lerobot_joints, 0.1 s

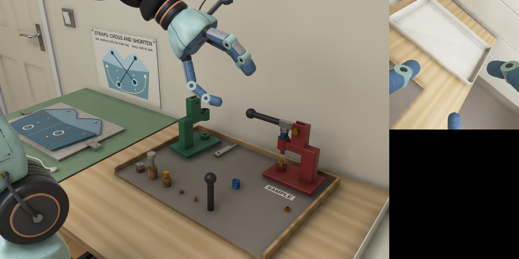R joints 16 -27 117 -47 63 172, 265 -248 435, 13 -75 -64, -99 -16 -2, 88, tips 0 -53 147, 45 26 147, -45 26 147. Torso joints 207. Base. Camera -285 -564 653, 71 54 -45, 59 -81 -3
{"j1.pos": 16.2, "j2.pos": -26.8, "j3.pos": 117.0, "j4.pos": -47.0, "j5.pos": 63.3, "j6.pos": 171.6, "grip.pos": 62, "thumb_x.pos": 0.0, "thumb_y.pos": -53.1, "thumb_z.pos": 146.7, "index_x.pos": 44.6, "index_y.pos": 25.9, "index_z.pos": 146.9, "middle_x.pos": -44.8, "middle_y.pos": 25.9, "middle_z.pos": 146.9, "t1.pos": 207.1, "forward.pos": 0.0, "left.pos": 0.0, "turn_left.pos": 0.0}

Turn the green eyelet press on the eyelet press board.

{"j1.pos": 16.4, "j2.pos": -27.2, "j3.pos": 116.4, "j4.pos": -40.4, "j5.pos": 59.5, "j6.pos": 161.0, "grip.pos": 62, "thumb_x.pos": 0.0, "thumb_y.pos": -52.7, "thumb_z.pos": 146.8, "index_x.pos": 45.3, "index_y.pos": 26.4, "index_z.pos": 146.9, "middle_x.pos": -45.5, "middle_y.pos": 26.5, "middle_z.pos": 146.9, "t1.pos": 207.1, "forward.pos": -0.1, "left.pos": 0.1, "turn_left.pos": 0.0}
